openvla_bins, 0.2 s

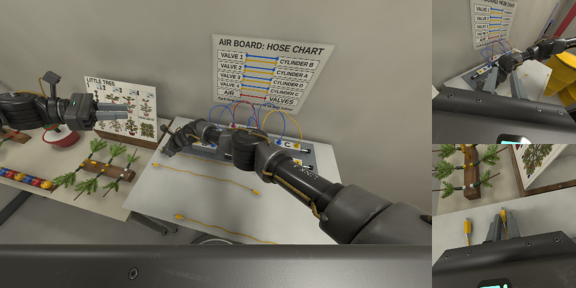R -267 30 775, -69 30 66, 23 -77 59, 14. L -281 -98 458, 90 -9 42, 34 74 -58, 28. Base. Head 0 53. Camera 650, 0 -61 -80

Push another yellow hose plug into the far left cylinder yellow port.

123 118 109 133 127 125 0 128 128 128 128 128 128 64 128 128 128 128 128
